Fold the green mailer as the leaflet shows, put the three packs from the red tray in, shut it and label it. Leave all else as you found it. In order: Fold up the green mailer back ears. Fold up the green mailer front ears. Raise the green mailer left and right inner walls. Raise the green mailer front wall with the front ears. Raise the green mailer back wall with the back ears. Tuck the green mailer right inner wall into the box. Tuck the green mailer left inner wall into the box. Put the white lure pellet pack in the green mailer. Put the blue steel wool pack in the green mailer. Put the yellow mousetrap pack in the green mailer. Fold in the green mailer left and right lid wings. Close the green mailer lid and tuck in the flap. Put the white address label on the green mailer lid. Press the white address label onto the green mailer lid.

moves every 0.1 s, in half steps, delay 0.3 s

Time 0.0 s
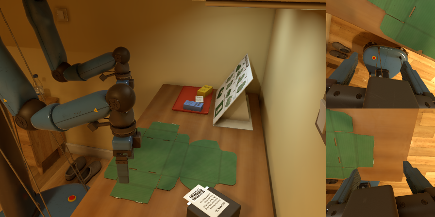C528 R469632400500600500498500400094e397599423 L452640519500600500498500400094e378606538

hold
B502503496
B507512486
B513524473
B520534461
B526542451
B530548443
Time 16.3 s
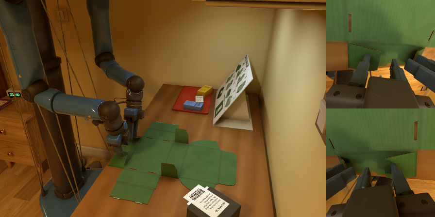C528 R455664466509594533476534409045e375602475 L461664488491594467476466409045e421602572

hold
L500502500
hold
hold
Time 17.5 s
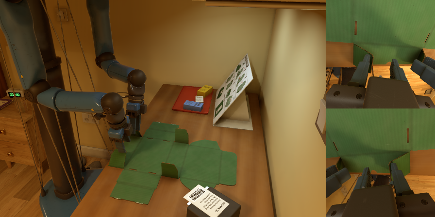C528 R459656461507596526475527407045e378602474 L467656489493596474476473407046e423602570

R532546402483500504500 L576546572516500495500
R518546427487500503500 L552546558512500496500
R508542455493500501500 L529542536507500497500
R502540480494500499500 L514540517
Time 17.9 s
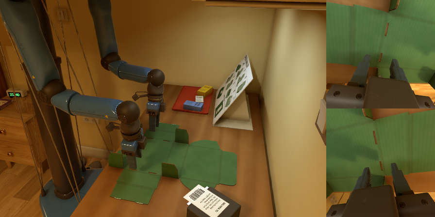C528 R471661439503599514475514404045e395599466 L487661502496599487475486404046e430601564

R501534494 L504534505
R500520500 L500520500
R501508502 L501508502
R500510513500504500500 L510508510500504500500
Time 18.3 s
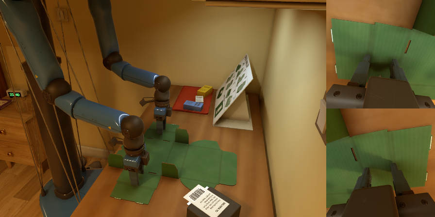C528 R473670430502600509475509404045e402597461 L493670508497600491475491404046e433601563

R499508524501508502500 L522508518500508500500
R499510537503512500500 L533508525500512500500
R498510545503514500500 L538508531500514500500
R497510551504514502500 L540508534500514500500
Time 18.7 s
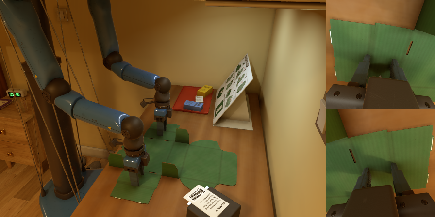C528 R473671431503600507474508404045e402597462 L494671509498600492474491404045e433600563

R497510551504514502500 L539508533500514500500
R497510544504512499500 L534508526500514500500
R498510535504510499500 L526508523498510501500
R499510524 L517508515498506501500
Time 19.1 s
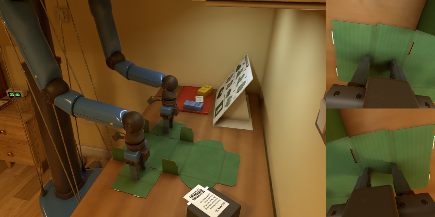C528 R473671439503600506465507407045e399598465 L501671515497600492465492407045e437600562

R497508513504502502500
R498498507 L504498502500500500500
R497486503 L504486505
R491470482 L510470522
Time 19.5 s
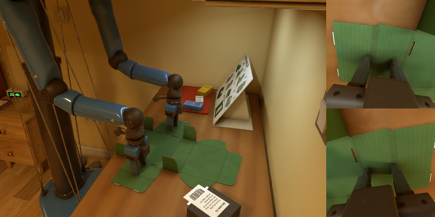C528 R473671445504600506458507409045e397599468 L507671519496600492458491410045e440599562

R477460459 L518460542
R469470440 L525468560
R468484431 L530484569
R474496439 L529496561
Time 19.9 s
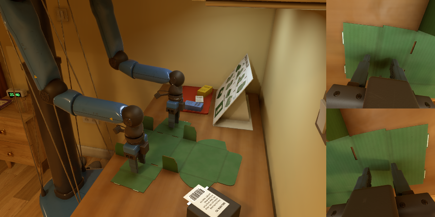C528 R472667443503600508458508410045e396599468 L509667523496600492458491410046e440600563

R481500454 L524500545
R488502476 L512502524
hold
hold
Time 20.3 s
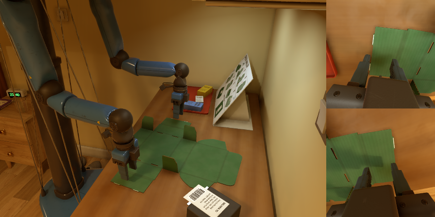C528 R465664429504600508458509410045e394599465 L515664536496600492458491410046e441599566

hold
R500500500 L500500500
R502502499 L500502500
R507512492500498500500 L497514493500498500500
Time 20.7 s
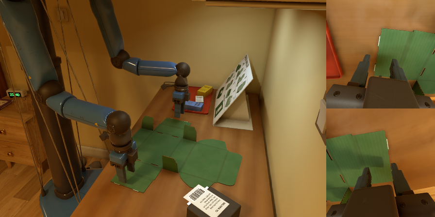C528 R464664427504600508458509410045e394599464 L516664538496600492458491410046e442599566

R510524490 L493526485500496500500
R508532494500498500500 L494530487
R503532500 L497530493
R501522502 L497522497
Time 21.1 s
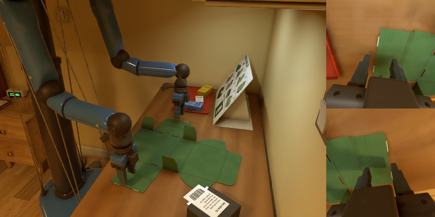C528 R464665427503600508458509409045e395599463 L515665537496600492458491410046e442599566

R501510504 L497512497
R503504510 L497504493
R506502513 L494502487
R504500512 L496500488
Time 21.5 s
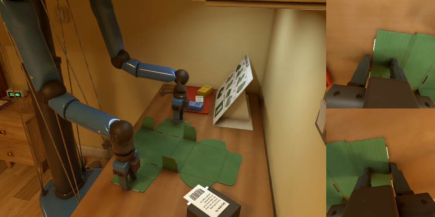C528 R466672426503600508459509409045e397598462 L515672535496600492459491409046e442599566

R503496507 L495496491
R505490509 L495488491
R504482512 L495482491
R504474515 L493476488
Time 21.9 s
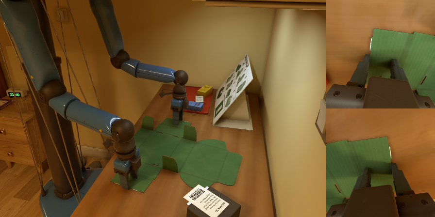C528 R466672427503600507459508409046e397599463 L514672534497600493459492409047e442599565

R507470518 L492472483
R508470522 L490470478
R510472525 L487470474
R512474531 L486472470
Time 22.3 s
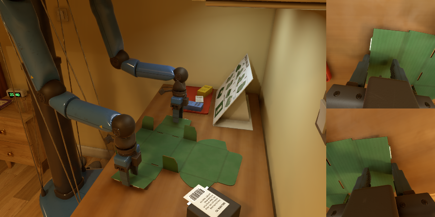C528 R467667428503600506459507409047e396599463 L514667533497600494460493409048e441599565

R511482527 L487482474
R500508500510498497500 L498506501491500505500
R487534472517500492500 L511534530485500507500
R484546467522500490500 L515548534478500510500
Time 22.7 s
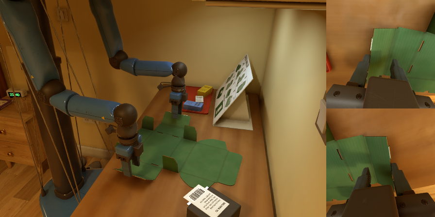C528 R468660432503600506459506409046e396599464 L512660529498600494459493409047e440599565

R490544478525500490500 L512544524475500510500
R499520496524500488500 L503522503475500510500
R504494515522500490500 L492496486476500509500
R510474525513500494500 L486472476487500506500
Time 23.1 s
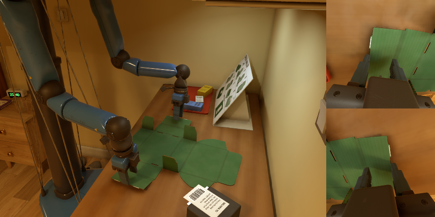C528 R466666428507598516460517410045e396599462 L514666534493598484460483410046e442599566

R514460533 L483460470
R515456537 L482456465
R512452531502500499500 L486450470498500501500
R514448533 L486448467
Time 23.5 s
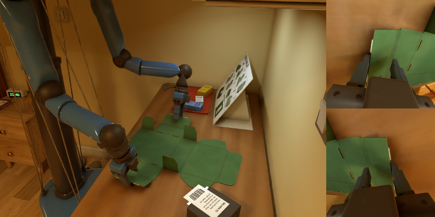C528 R467664430514594530461533414045e396598459 L513664532487594469462467414046e444599568

R516444539 L481446461
R521446548 L477446452
R525450560 L474450442
R528460567 L472460433
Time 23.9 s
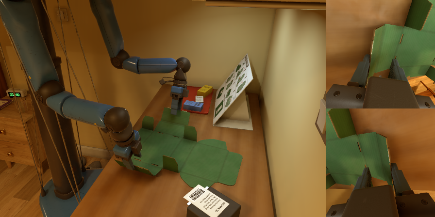C528 R470655436514594531461534414045e395599462 L510655526486594469462466414046e442599567

R531472573 L469472427
R532486575 L468484425
R532496572 L468496428
R530506566 L471506436
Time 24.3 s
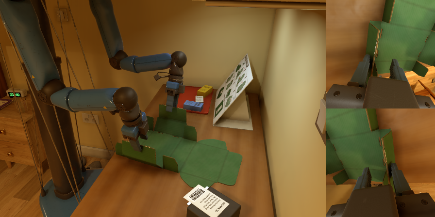C528 R476643450514594530461534414045e396599465 L504643511487594469462467414046e440599564

R525512557 L475512443
R520514543 L480514457
R511510527 L489510473
R494494487 L506496513
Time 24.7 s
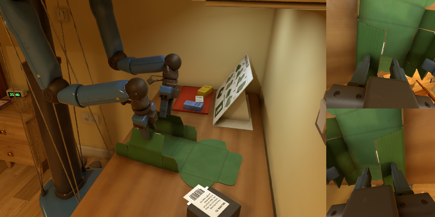C528 R483643465514594531461534414045e399599468 L497643496486594469462467414046e440599560

R476482445 L524482555
R466486422499500496500 L534486578497500497500
R461498413497500493500 L538498588497500493500
R460510412495500491500 L536510589497500490500
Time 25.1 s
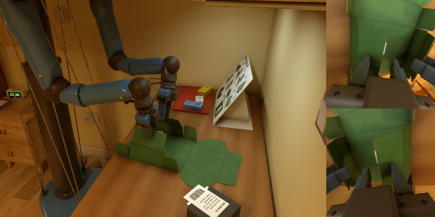C528 R484643466514594531462534414045e399599469 L496643495486594469462466414046e440599559

R464512421494500489500 L533510582494502487500
R477474449492500483500 L521472552493500482500
R488436479488500479500 L508436522494500479500
R493448495492500486500 L501450507496500485500
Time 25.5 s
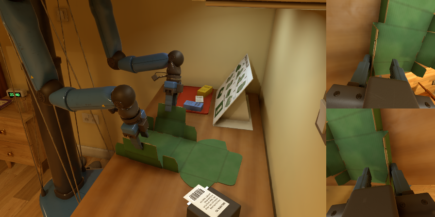C528 R476643450519594530463535414045e394600466 L504643511490594467460466415046e438600565

R497482500 L498482501
L502498499
L503502497500500500500
hold
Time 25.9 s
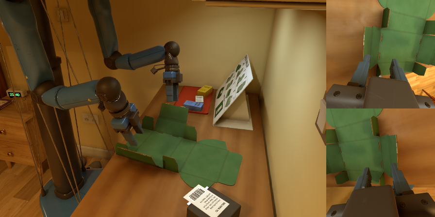C528 R472634443530592523467533412045e388601468 L506634519502592462456467417046e433601568

R502500506498500501500 L493500501500506497525
R509500531493502503500 L467502501510538487500
R521502561487502506500 L442504498517572476500
R531506586481502508500 L431506497519588472500
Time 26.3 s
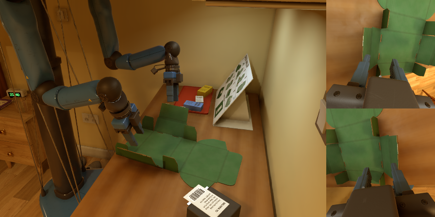C528 R473635443530593523467533412045e388601468 L507635518502592462455467417046e433601568

R538510601476504512540 L431508497521590472531
R537524604477504519540 L436516497522592477500
R534544596482504525540 L442526498525594483500
R522570572488504530540 L449538500528592490500
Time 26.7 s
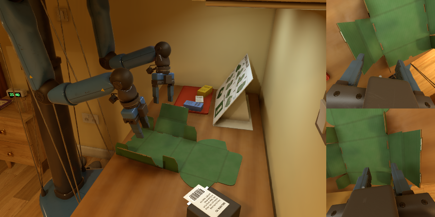C528 R479636458525596511464520409045e389601471 L494636518502596473414488451077e427602570

R511584545495502529500 L458546503529586495500
R505576522499500518500 L471552503522562498500
R499556506 L483550501511532501500
R497528500 L493530501503512500500
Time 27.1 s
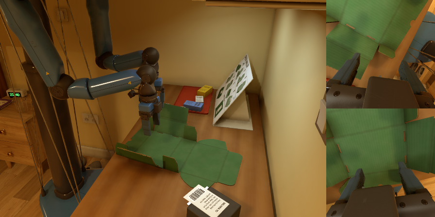C528 R485648477505600498459500409082e401598476 L481643518501600492402502519086e421602572

R497508500500500500500
L498498501500500500500
L500498500
R500504500 L502504499
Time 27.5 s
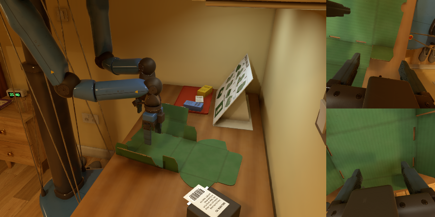C528 R485658478499600498459498409085e406597477 L478651518500600500409500541086e421602573

R496532498 L497530497
R493558498 L495554497500498500500
R496560498 L499556498
R500550500 L503546497
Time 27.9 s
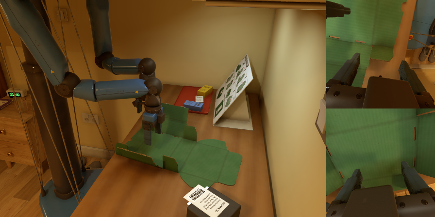C528 R485660479499600498459498409085e406597477 L478652518500600500409500541086e421602573

R500540500 L509526495
R500528500 L513508494
R499526498 L515492493
L521480491
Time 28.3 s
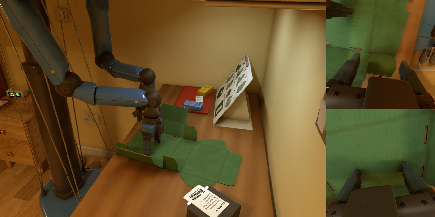C528 R485672478499600498460498409085e407596477 L478664517500600500409500540086e421602573

L527478489
R497526500 L528478487
L531480485
L536484484
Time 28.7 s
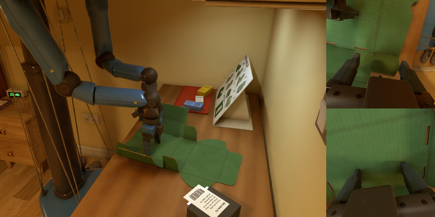C528 R485672478500600500460500409085e407596476 L481661516500600500409500540087e423602571

L540490483
L542494482
L539498481
L539502481
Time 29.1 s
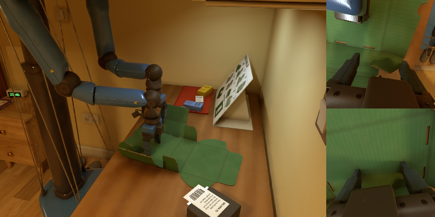C528 R485672478501600499459500409085e407596476 L485657514499600501409499540087e427602567

L539508481
L539514481
L536520484
L533526486
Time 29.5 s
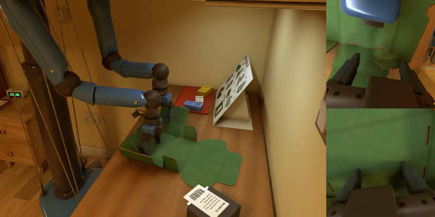C528 R485672478501600499459500409085e407596476 L493655510499600501409498540087e433601562

L528530487
L526532487
L518530491
L512526493
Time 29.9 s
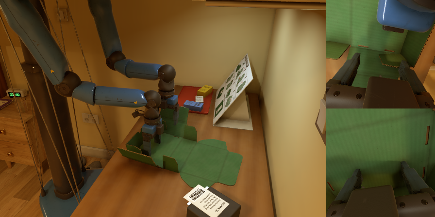C528 R485672478500600500459500409085e407596476 L500655507499600501409499541086e439599558

L509524495
R497518500 L510522497
R497480500
R496432501
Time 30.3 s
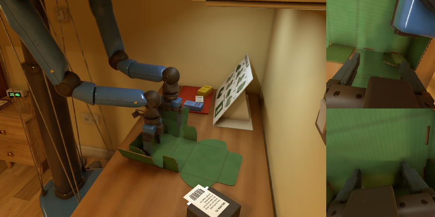C528 R485672478501600499459500409085e407596476 L503657505498600502409498541087e443597555

R497398503
R485398507
R469428515
R452464521
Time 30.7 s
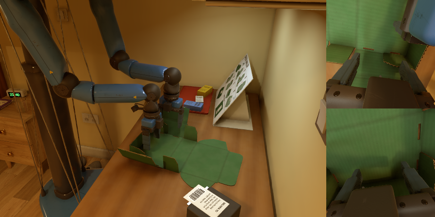C528 R484662479500600499459499409085e405597476 L503657505496600502409496541088e444597554

R451494522
R457516520
R475528510
R494532502
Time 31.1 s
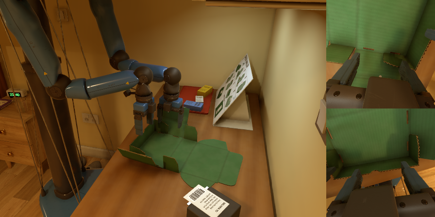C528 R475649483500600498459498409085e398599477 L503657505497600502409496540087e444597554

R504534499
R506532498 L506516498
R505524496 L507494497
L513472494
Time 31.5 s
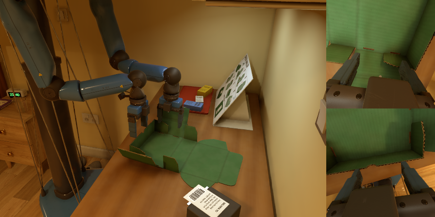C528 R470654485499600498459498409085e392600477 L503657505497600502409496540087e444597554

R503522497 L540468486
L568480476
L580492472
L577500474
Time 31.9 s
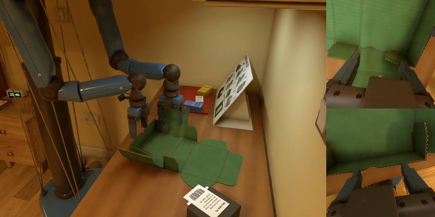C528 R470655485500600500460500408085e391601477 L505653504500600500409499540086e443597555

L564502477
L547500482
L527500491
L512502498
